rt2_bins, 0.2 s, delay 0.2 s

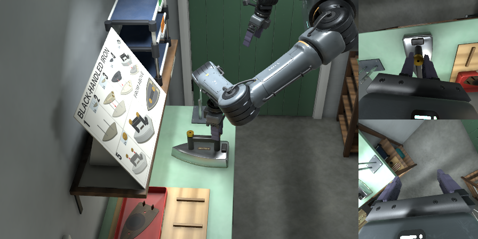R 245 -370 1021, 27 0 -96, -47 -87 -13, 94. L 381 134 926, 0 0 -100, 31 95 0, 25. Base. Camera 325 1468 2178, 11 -74 -66, -99 -9 -6

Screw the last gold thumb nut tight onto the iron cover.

0 128 128 128 128 128 128 0 128 128 128 128 128 46 255 128 128 128
